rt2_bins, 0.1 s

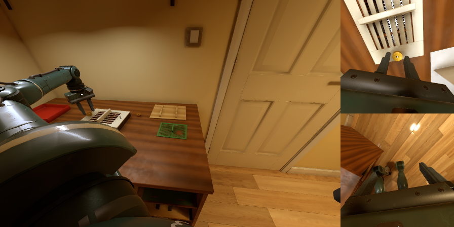R 384 -162 167, 0 0 -100, 0 -100 0, 110. L 146 771 67, 0 0 -100, -98 -18 0, 35. Base. Head 45 34. Camera 92 63 413, 59 58 -56, 71 -71 0

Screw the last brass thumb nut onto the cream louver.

0 128 128 128 128 128 128 0 137 122 130 127 129 158 173 128 128 128 128 128
